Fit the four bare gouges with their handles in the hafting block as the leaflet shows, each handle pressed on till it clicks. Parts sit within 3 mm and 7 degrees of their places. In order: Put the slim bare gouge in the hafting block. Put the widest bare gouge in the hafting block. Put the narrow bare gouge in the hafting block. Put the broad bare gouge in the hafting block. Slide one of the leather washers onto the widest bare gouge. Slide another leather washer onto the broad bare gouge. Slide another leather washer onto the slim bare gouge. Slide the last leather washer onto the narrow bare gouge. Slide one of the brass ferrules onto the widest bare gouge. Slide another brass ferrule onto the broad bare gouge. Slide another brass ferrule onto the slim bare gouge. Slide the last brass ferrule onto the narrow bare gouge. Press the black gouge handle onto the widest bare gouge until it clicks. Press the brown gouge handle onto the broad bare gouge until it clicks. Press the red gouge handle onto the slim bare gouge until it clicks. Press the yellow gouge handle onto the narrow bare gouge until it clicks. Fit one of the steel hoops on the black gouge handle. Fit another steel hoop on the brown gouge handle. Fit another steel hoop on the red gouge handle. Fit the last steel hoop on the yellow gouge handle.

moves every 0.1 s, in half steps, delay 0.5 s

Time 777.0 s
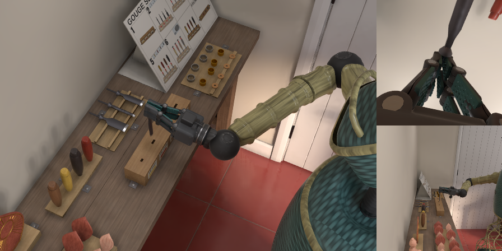C555 R486818491411484542458500409005e634826538

hold
R498500499
hold
R498502501
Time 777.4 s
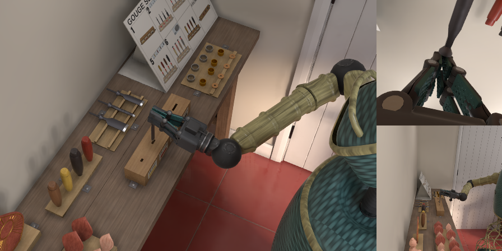C555 R488825490411479541458500409005e637831536

R495504503
R496506501
R498508499
R501510498
R501510498
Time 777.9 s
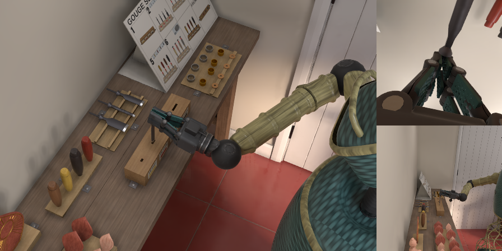C555 R487825490411480541458500409005e637831536

R500510500
R500512500e503512495
R500512500
R498512499501500502500
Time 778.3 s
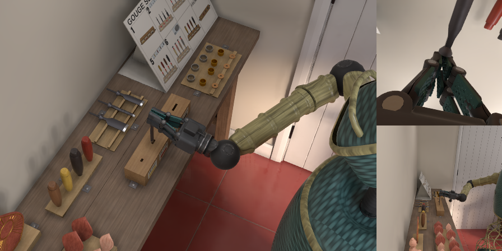C555 R487826491411480541458500409005e637831535

R498510499
R498510499
R498510499
R498510499
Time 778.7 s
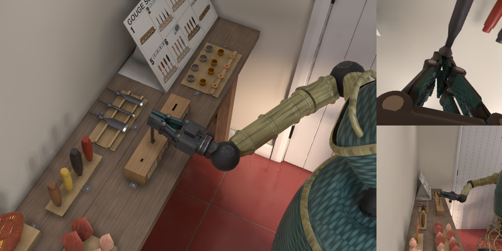C555 R487829491411480541458500409005e637833535

R498510499
R498510499
R498510499
R498510499
